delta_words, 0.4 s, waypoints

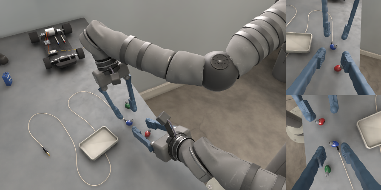R -41 660 535, 30 91 -28, -85 12 -52, 35. L 17 651 459, -53 50 68, 79 0 61, 36. Camera 711, 2 74 67, 100 -2 0

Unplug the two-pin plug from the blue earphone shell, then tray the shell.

R left 5 up 4 away 6 tipnear 7 cw 2 tipright 8 open 3 L left 19 down 6 away 24 tipaway 0
